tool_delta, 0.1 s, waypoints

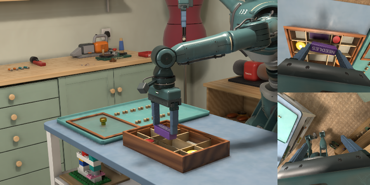R 207 173 2057, 0 100 0, 7 0 100, 110. L 65 404 1222, 0 100 1, -49 0 87, 85. Base. Camera 495, -1 24 97, 100 3 0

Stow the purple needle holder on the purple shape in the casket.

R500500500500500500500 L516479502501501494496 B500500500
